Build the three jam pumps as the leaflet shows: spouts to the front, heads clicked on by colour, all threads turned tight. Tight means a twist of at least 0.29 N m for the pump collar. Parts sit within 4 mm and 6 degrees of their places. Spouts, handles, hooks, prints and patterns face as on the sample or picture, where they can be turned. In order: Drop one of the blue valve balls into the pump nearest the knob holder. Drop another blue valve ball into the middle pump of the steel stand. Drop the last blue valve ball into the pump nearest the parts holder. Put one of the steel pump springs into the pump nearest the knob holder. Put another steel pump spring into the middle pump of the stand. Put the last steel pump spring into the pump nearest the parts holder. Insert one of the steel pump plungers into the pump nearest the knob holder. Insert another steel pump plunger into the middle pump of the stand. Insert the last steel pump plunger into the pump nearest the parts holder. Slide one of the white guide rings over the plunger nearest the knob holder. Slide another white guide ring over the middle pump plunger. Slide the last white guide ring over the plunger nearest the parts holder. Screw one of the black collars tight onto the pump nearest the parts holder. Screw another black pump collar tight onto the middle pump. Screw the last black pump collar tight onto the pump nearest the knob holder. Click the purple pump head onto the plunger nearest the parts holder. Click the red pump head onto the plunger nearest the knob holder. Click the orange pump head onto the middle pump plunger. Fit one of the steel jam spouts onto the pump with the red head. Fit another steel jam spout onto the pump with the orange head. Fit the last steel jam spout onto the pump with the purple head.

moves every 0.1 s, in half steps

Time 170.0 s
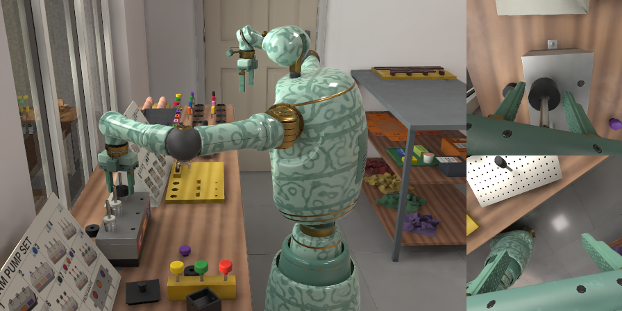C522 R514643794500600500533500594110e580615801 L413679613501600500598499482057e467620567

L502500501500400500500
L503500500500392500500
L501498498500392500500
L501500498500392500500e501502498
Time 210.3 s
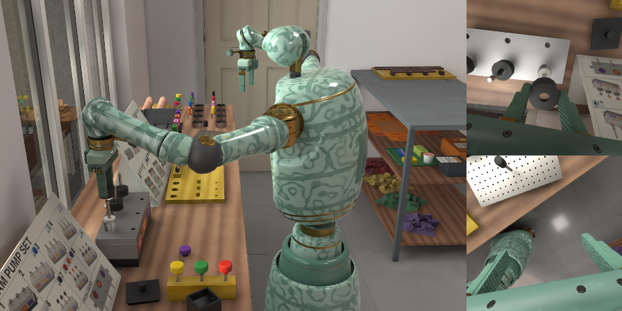C522 R514643794500600500533500594110e580615801 L414657567501600500491500400041e481622551

L498532499
L500536500499500502500
L503546500
L503554500
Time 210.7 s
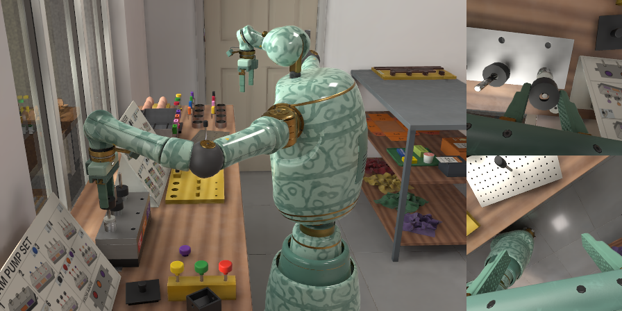C522 R514643794500600500533500594110e580615801 L414666567501600499490499400041e482625550

L503548500
L501536498
L501526498
L500520500500508500500
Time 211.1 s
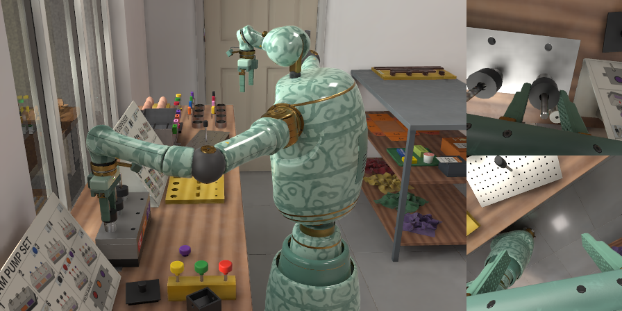C522 R514643794500600500533500594110e580615801 L414675567501600499490499400041e483628549

L500510500500544500500
L500504500500582500500
L500504500500602500500
L500502500500608500500
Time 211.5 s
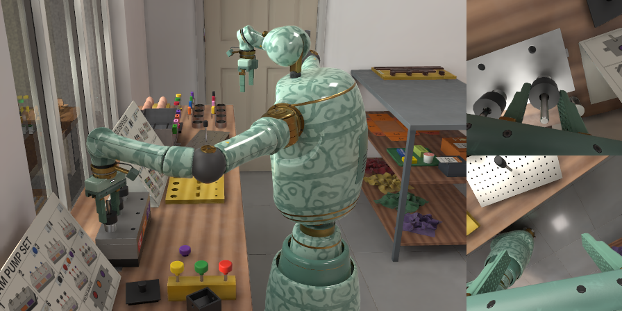C522 R514643794500600500533500594110e580615801 L414676567501600499442500419041e483627549

L500502500500610500500
L500502500500610500500
L500502500500612500500
L500502500500610500500
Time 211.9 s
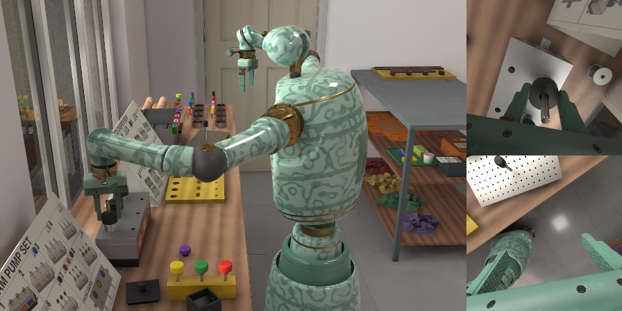C522 R514643794500600500533500594110e580615801 L414676567500600499401500489041e483627549

L500502500500610500500
L500502500500610500500
L500502500500610500500
L500502500500610500500
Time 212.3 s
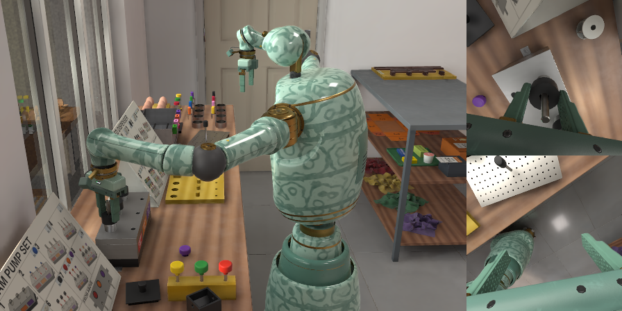C522 R514643795500600500533500594110e580615801 L414676567500600499418501558041e484626549

L500502500500612500500
L500502500500612500500
L500502500498610499500e496488502
L500502500498610499500
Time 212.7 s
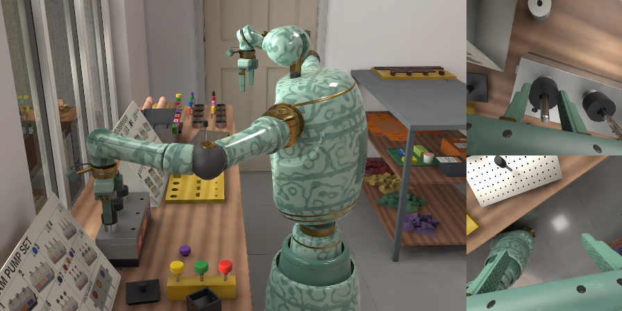C522 R514643794500600500533500594110e580615801 L414677567500600499499501600041e484624549

L500502500500610500500
L500502500500610500500
L500502500498610499500
L500502500498610499500
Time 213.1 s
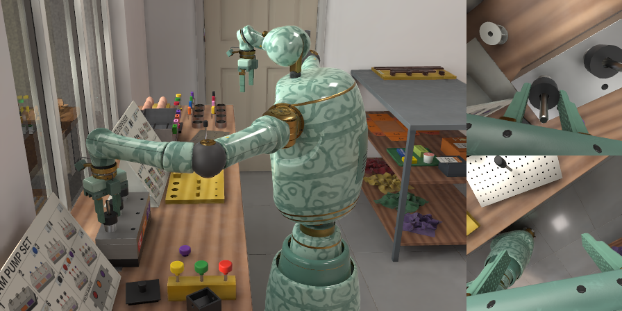C522 R514643794500600500533500594110e580615801 L414677567501600500574500567041e483623549

L500502500500608500500
L500502500500610500500
L500500500500610500500
L500500500499610502500
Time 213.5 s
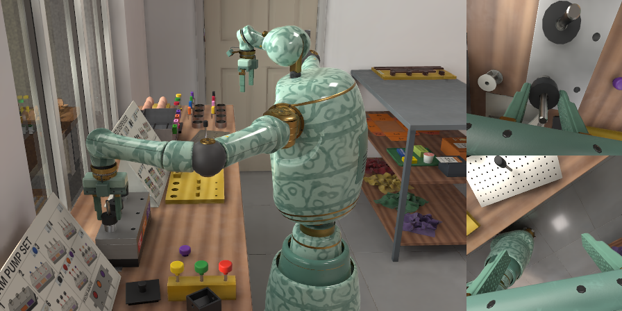C522 R514643794500600500533500594110e580615801 L414677567501600500600499490041e484623549

L500500500499606502500
L500500500499596502500
L500500500499560502500
hold
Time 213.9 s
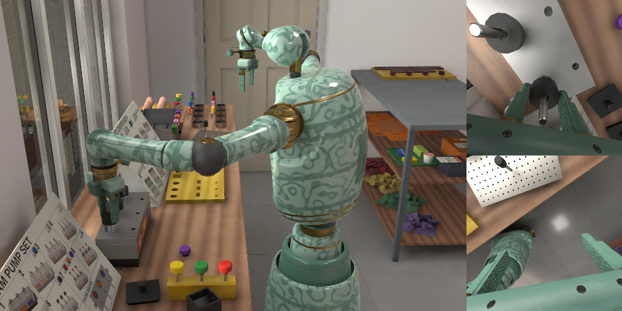C522 R514643794500600500533500594110e580615801 L414677567501600500574499433041e484622549

hold
L500500500500500500500
hold
hold
L500500500499500502512
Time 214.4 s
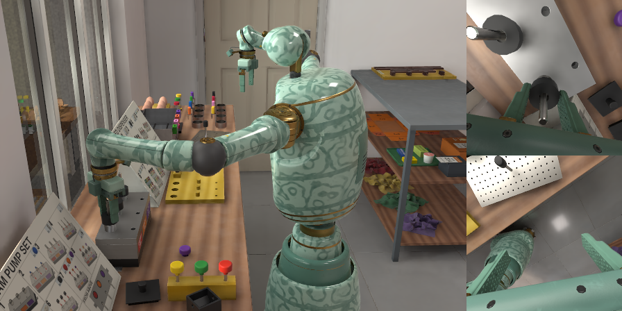C522 R514643794500600500533500594110e580615801 L414677567501600499571499430043e484622549

hold
L500500500
hold
L500498500500494500500
L500500500500470500500
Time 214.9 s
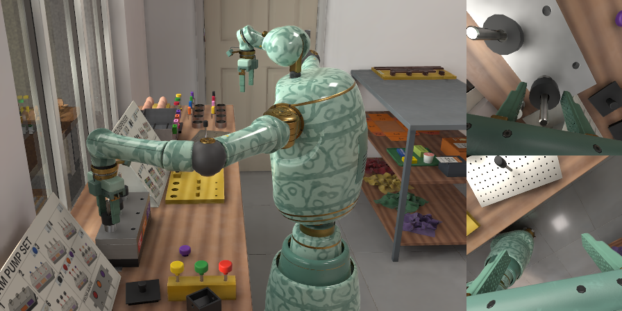C522 R514643794500600500533500594110e580615801 L414677567500600499573499431053e484622549

L500500500500442500500
L501500498500416500500
L501500498500400500500
L503500500502392501500e498498499
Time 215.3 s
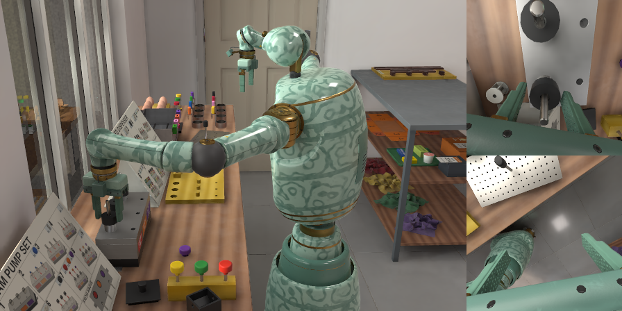C522 R514643794500600500533500594110e580615801 L414677567501600499599499484053e483623549

L502500501502390501500
L500498500500390500500
L501500498500392500500
L503502500500392500500
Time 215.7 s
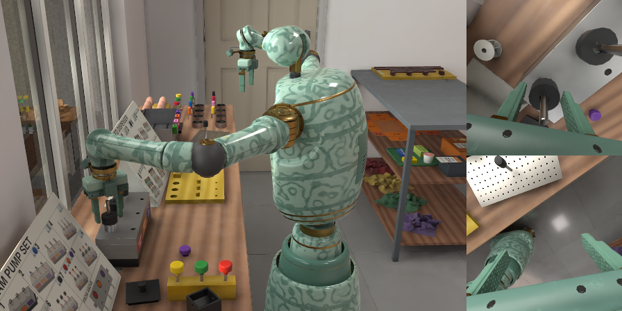C522 R514643794500600500533500594110e580615801 L414677567501600499578500563053e483623549

L500500500500392500500
L500500500500390500500
L500500500500390500500
L503500500500392500500
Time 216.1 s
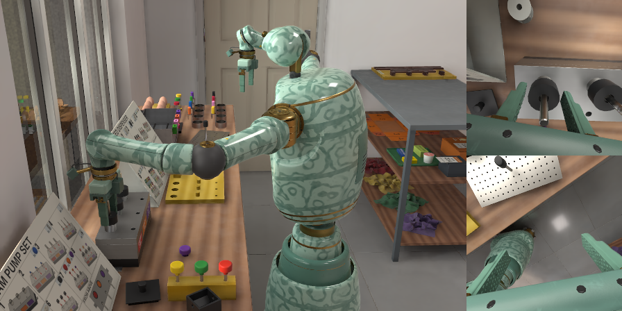C522 R514643794500600500533500594110e580615801 L414678567501600499516500599053e483625549

L503500500500392500500
L500500500499390502500
L500500500500390500500
L500500500500392500500e500496500
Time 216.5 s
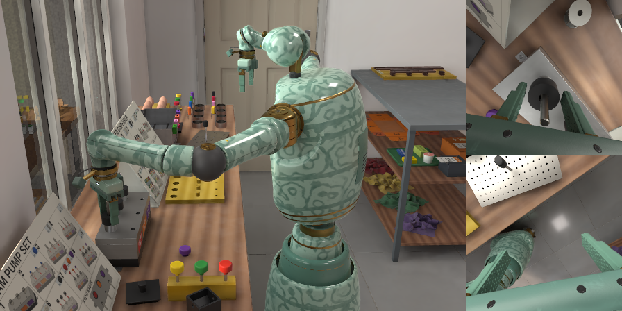C522 R514643794500600500533500594110e580615801 L414678567500600500430501571053e484626549

L501500498500392500500
L503498500500390500500
L503500500500390500500
L500500500500392500500
